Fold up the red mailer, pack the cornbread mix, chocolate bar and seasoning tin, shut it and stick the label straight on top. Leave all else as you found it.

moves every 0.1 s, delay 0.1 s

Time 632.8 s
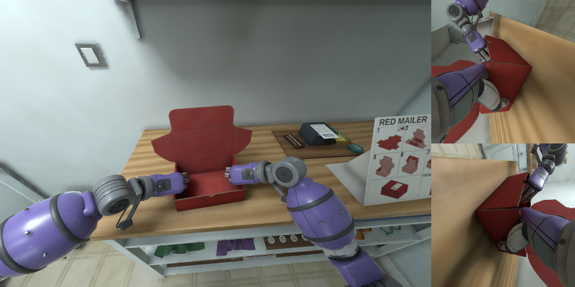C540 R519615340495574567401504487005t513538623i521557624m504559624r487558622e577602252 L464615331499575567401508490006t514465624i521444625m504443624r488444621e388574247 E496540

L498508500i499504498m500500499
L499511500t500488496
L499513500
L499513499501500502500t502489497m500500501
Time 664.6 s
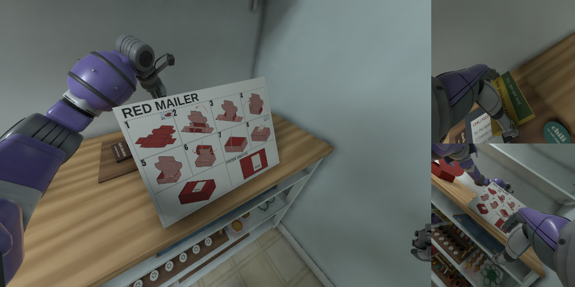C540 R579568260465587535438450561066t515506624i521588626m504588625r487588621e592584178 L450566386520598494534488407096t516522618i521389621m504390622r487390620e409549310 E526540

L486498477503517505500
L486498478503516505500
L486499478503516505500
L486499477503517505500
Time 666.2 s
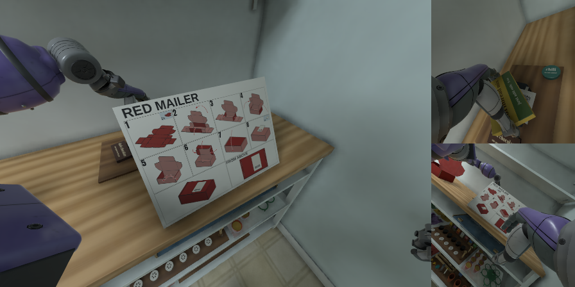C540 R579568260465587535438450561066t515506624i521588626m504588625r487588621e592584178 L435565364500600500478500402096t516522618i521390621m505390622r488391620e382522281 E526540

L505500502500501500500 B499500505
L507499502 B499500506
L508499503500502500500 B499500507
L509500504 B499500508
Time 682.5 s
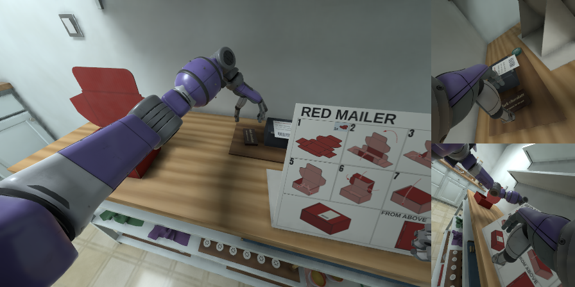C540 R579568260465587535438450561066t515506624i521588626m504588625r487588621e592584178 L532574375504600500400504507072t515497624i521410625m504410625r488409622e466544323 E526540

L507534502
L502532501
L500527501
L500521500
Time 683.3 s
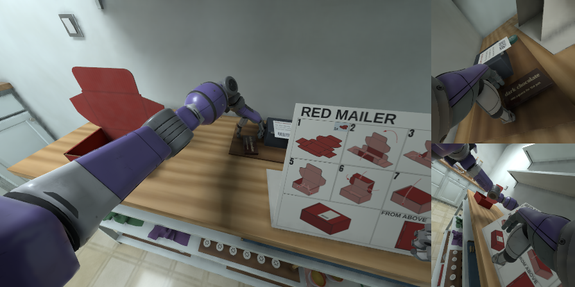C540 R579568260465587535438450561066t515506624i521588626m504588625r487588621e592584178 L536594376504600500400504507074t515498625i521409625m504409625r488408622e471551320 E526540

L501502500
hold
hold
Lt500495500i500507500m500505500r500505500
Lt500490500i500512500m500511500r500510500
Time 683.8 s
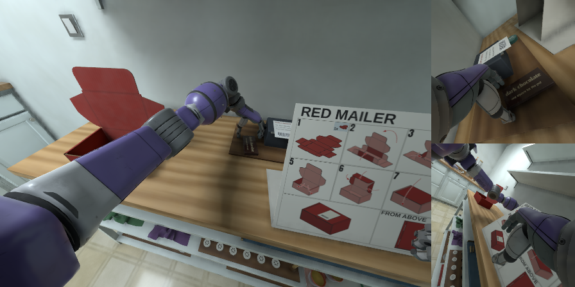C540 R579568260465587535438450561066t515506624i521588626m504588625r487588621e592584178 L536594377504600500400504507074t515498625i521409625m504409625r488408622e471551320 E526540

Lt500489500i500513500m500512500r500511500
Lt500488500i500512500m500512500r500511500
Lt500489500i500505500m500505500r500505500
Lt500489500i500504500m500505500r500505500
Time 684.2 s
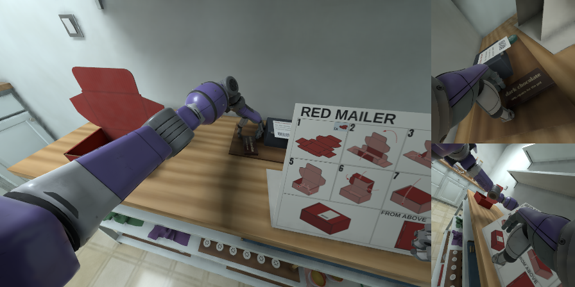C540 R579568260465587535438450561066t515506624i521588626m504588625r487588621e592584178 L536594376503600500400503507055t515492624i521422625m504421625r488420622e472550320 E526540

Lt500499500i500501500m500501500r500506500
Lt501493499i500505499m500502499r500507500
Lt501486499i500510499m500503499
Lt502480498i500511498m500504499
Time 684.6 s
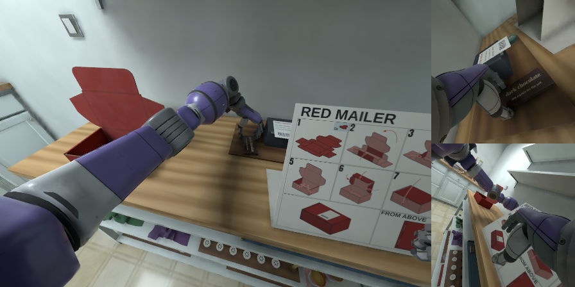C540 R579568260465587535438450561066t515506624i521588626m504588625r487588621e592584178 L536594376503600500400503508049t515489624i521425625m504425625r488427622e472550320 E526540

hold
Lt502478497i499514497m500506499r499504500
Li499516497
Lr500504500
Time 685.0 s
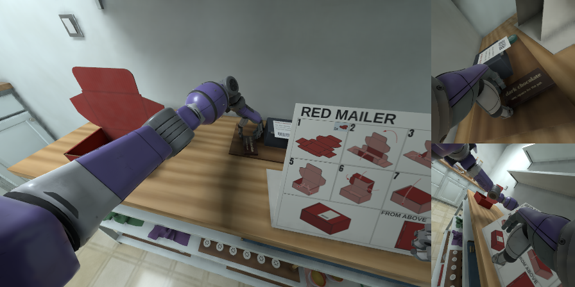C540 R579568260465587535438450561066t515506624i521588626m504588625r487588621e592584178 L536594376503600500400503508044t515487624i522425625m504430624r488430622e472550320 E526540

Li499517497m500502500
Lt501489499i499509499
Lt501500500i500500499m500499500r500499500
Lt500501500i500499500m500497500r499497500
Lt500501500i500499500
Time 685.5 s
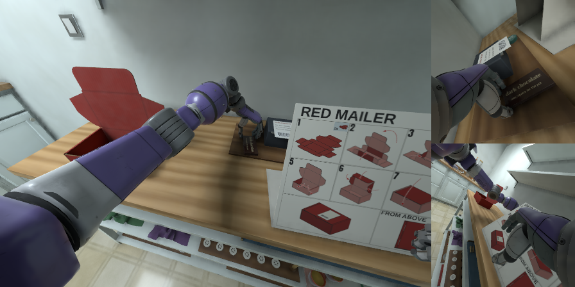C540 R579568260465587535438450561066t515506624i521588626m504588625r487588621e592584178 L536594376503600500400503508043t514487624i521424626m504434624r488434622e472550320 E526540

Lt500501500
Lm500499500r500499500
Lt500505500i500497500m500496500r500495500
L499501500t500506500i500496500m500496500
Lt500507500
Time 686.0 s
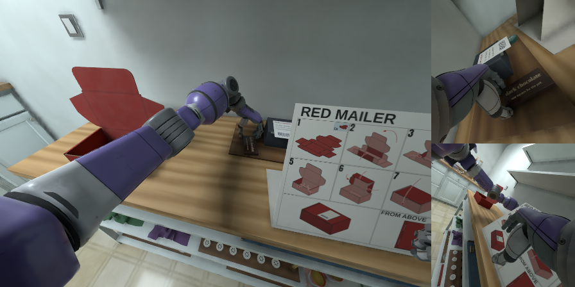C540 R579568260465587535438450561066t515506624i521588626m504588625r487588621e592584178 L536594376503600500400503508047t514488624i521422626m504430624r487430622e472550320 E526540

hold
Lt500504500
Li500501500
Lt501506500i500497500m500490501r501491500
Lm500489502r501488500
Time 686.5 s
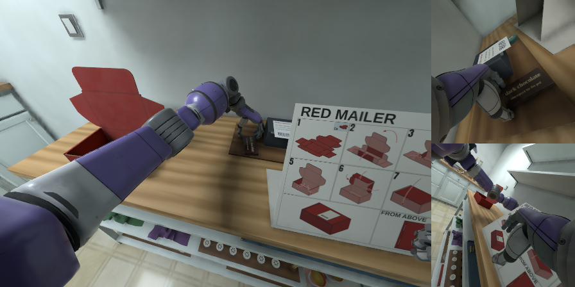C540 R579568260465587535438450561066t515506624i521588626m504588625r487588621e592584178 L536594376503600500400503508055t514493624i521419626m504427624r487426622e471551320 E526540

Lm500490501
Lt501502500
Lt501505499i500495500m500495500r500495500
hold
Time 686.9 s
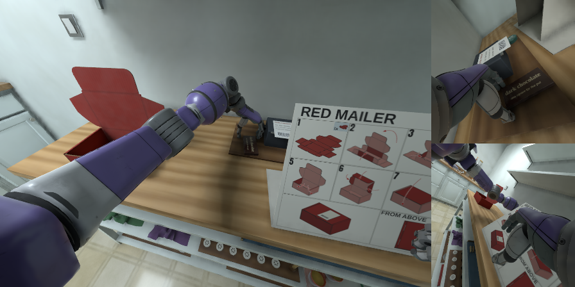C540 R579568260465587535438450561066t515506624i521588626m504588625r487588621e592584178 L536594376503600500400503508066t515497624i521416626m504416625r488415622e471551320 E526540

L500499498t500505499i500495499m500495500r500496500
L499496493t500503500i500498500
L498495486500501500500t500498501
L497497480t500495501m500498500
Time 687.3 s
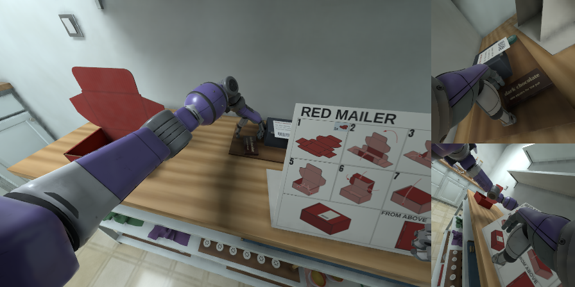C540 R579568260465587535438450561066t515506624i521588626m504588625r487588621e591584178 L535593375503600500400503507076t515502624i521411625m504412625r488410622e469552320 E526540

L497499475t500494501m501498500e474518498
L497500474500502500500m501497500e475516497
L498502476e481513497
L499504481
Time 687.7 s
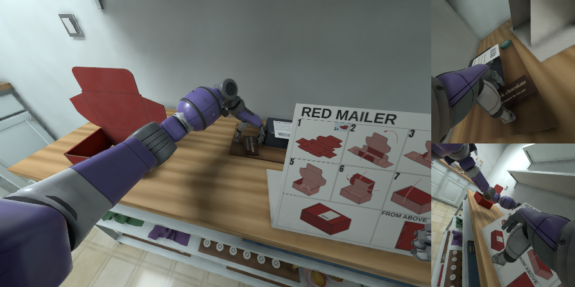C540 R579568260465587535438450561066t515506624i521588626m504588625r487588621e592584178 L534593366503600500400503508071t516497625i521410626m503412625r488410622e459560319 E526540

L500505487m502496500
L502503493m503496500
L503502496
Lm503496499
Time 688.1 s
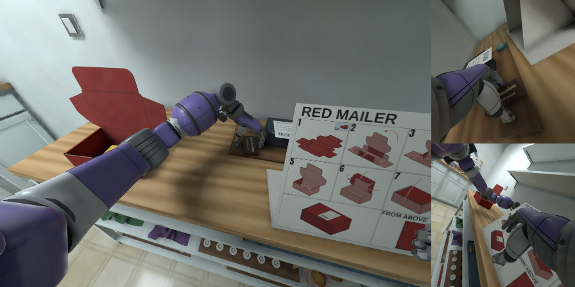C540 R579568260465587535438450561066t515506624i521588626m504588625r487588621e592584178 L532594361504600500400504508071t514497625i521410626m503411626r488410622e454563319 E526540

Lm503496499
Lt502499500
Lt502499499
L501502500500501500500t502496500i500504500m499506500r500505500
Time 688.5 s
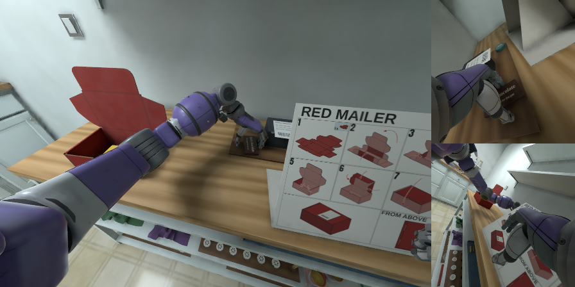C540 R579568260465587535438450561066t515506624i521588626m504588625r487588621e592584178 L533594361504600500400504509073t514498625i521410626m506409625r488410622e455563319 E526540

Lt501490500i500510500m498512500r500510500
Lt500486500i500510499m498512500r500511500
Li500511499m499512500r500512500
Lt500488500i500505500m500505500r500505500
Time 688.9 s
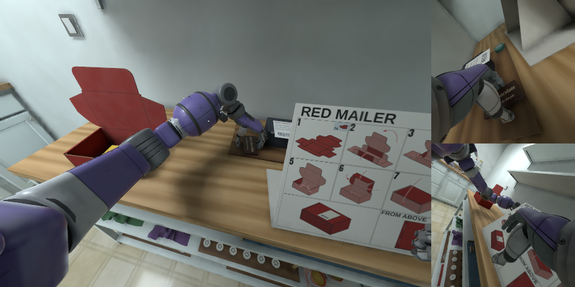C540 R579568260465587535438450561066t515506624i521588626m504588625r487588621e592584178 L533594361503600500401503510060t515493624i521419626m504418625r488418622e455563319 E526540

Lt500495500i500505500m500505500r500505499
Lt500497500i500501500m499500500r500501499
Lt501489499i499505499m500502499r500502499
Lt501481498i499508499m500504499r500502500
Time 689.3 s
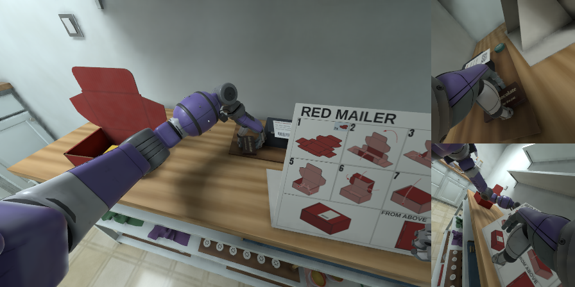C540 R579568260465587535438450561066t515506624i521588626m504588625r487588621e592584178 L533594360503600500401503510050t515488624i521424625m504423625r488424621e455563319 E526540

Lt501479497i499510499m501505499
Lt501478496i500511498m500507499
Li500512498r500503499
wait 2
L499491501
L498479501
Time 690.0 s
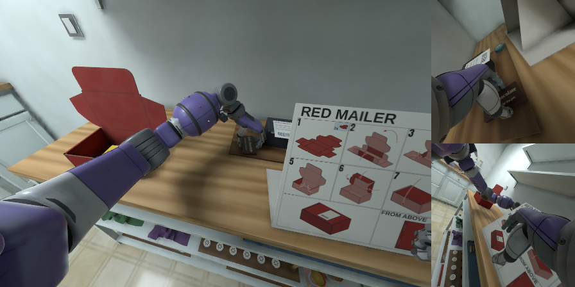C540 R579568260465587535438450561066t515506624i521588626m504588625r487588621e592584178 L533594360503600500401503510047t515486624i521425625m504424625r487424621e455563319 E526540

L495469499500498499500
L491465495500496499500
L486458491500494498500
L482457485500493497500
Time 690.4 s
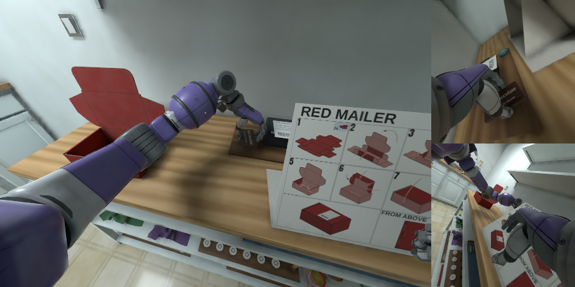C540 R579568260465587535438450561066t515506624i521588626m504588625r487588621e592584178 L531583360504600500400504507047t515486624i521424625m504424625r487424621e452559320 E526540

L476464477500490495500
L470475469500486494500
L466487465500484494500
L463493463500485494500
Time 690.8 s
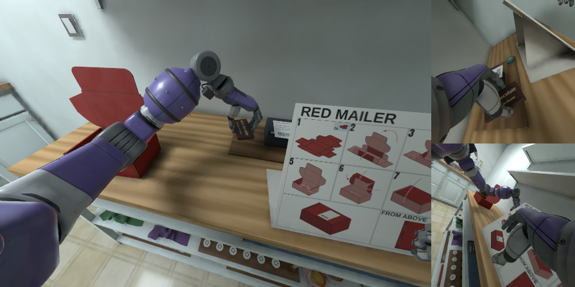C540 R579568260465587535438450561066t515506624i521588626m504588625r487588621e592584178 L521568351510599502401511492047t515486624i521424625m504424625r487424621e438560319 E526540

L459497466499490495500e442501475
L455499472499495497500
L451501479499499498500
L450502484499502499500t500478496r500502500
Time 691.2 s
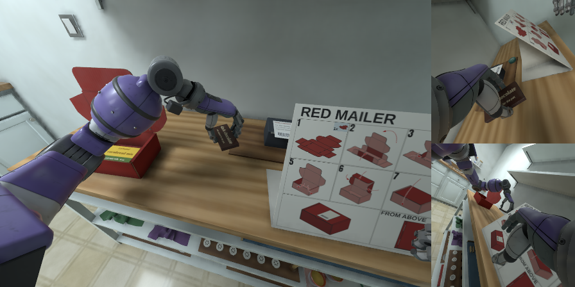C540 R579568260465587535438450561066t515506624i521588626m504588625r487588621e591584178 L504566337517598505404518477047t515486624i521424625m504424625r487424621e414561309 E526540

L459501490500503499500
L471501494
L476501496499501500500e474475479
L477501496499501500500e475472478
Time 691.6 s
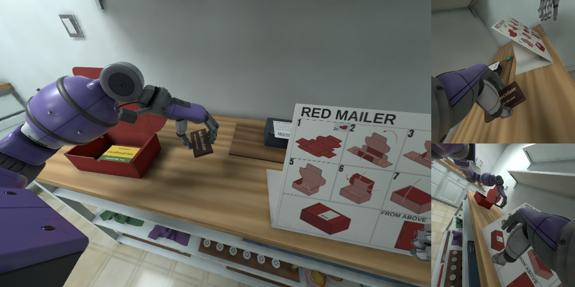C540 R579568260465587535438450561066t515506624i521588626m504588625r487588621e591584178 L487566332519598505404520479047t515486624i521424625m504424625r487424621e395553296 E526540

L477501495500502499500e481485478
L475501495e491513481
L471501497500502500500e500535484
L468501499500502500500
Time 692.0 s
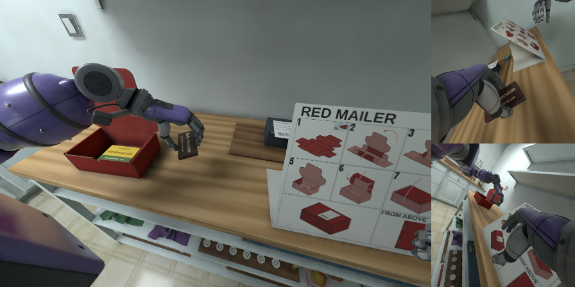C540 R579568260465587535438450560066t515506624i521588626m504588625r487588621e592584178 L477566330520598504404521481047t515486624i521424625m504424625r487424621e387549287 E526540

L461502501500504501500
L454503504500507504500
L449504509499509505500
L448504513499510506500e495491498
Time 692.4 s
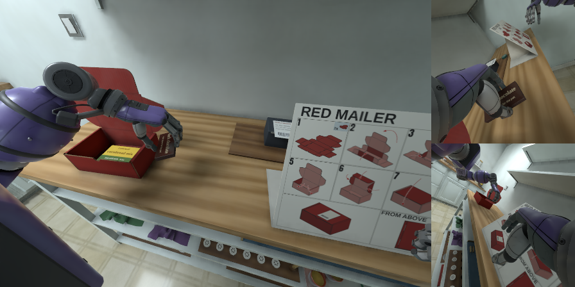C540 R579568260465587535438450561066t515506624i521588626m504588625r487588621e592584178 L461567330519598504403520487047t515486624i521424625m504424625r487424621e387562280 E526540

L449504517500511506500e494484502
L449503518500511507500t499479497m501507498e496482506
L450504519500510507500e497479508
L451505519500510506500
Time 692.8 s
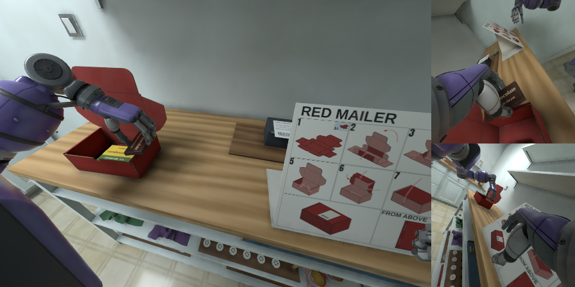C540 R579568260465587535438450561066t515506624i521588626m504588625r487588621e592584178 L440568336512599501401512502047t514486624i521424625m504424625r487424621e386557280 E526540

L455509517500509506500
L462514514500508505500
L476522509500505504500
L489530504t501478496m500507498r500502500
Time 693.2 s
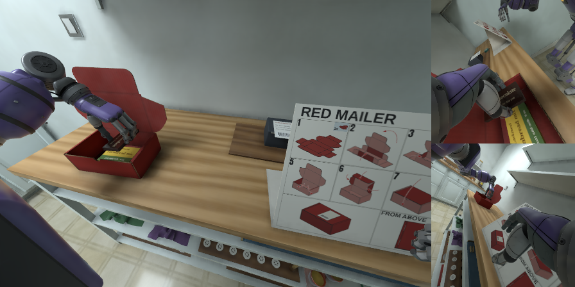C540 R579568260465587535438450561066t515506624i521588626m504588625r487588621e591584178 L421572343506600500401506515047t513486624i521425625m504424625r487424621e385549283 E526540

L497533501
L499531500
L500524500
L501516500
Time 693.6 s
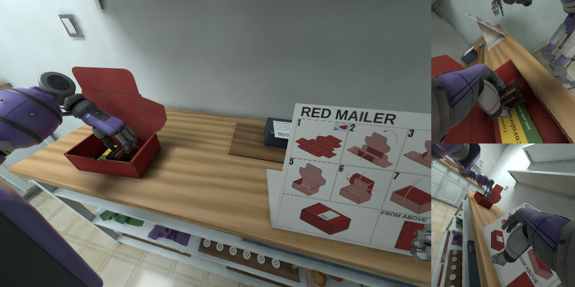C540 R579568260465587535438450561066t515506624i521588626m504588625r487588621e591584178 L418585344504600499401504517047t513486624i521425625m504424625r487424622e386553282 E526540

L500508500
L500503500
L500501500t502478496
hold
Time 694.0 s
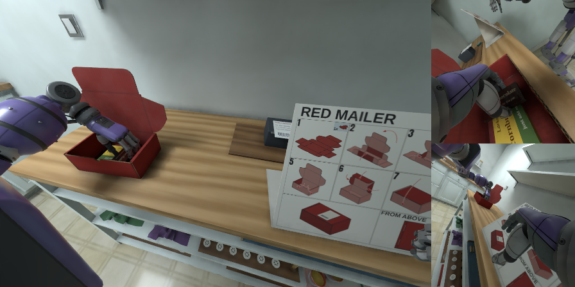C540 R579568260465587535438450561066t515506624i521588626m504588625r487588621e591584178 L418590345503600500401503517047t513486624i521425625m504424625r487424622e386555282 E526540

hold
Lt501487499i500507499m500504499r500501500
Lt500498500i500501500m500501500
Lt500501500i500499500m500499500r500499500
Lt500501500i500498500m500498500r500498500
Lt500502500i500498500m500498500r500497500
Lt500502500i500498500m500497500r500497500
Lt500503500i500498500
Lt500503500
Lt500506500i500495500m500496500r500495500
Lt501507500i500495500m500495500r500494500
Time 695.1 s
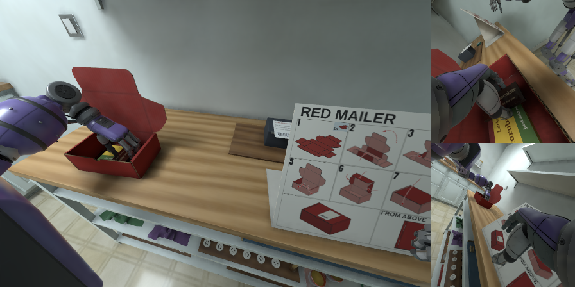C540 R579568260465587535438450561066t515506624i521588626m504588625r487588621e591584178 L418590345503600500401503517054t514489624i521421625m504420625r487420622e386555282 E526540

Lr500495500
Lt502504500i500498500
L500500500t502505500i500496500m500497500r500497500
L500495500
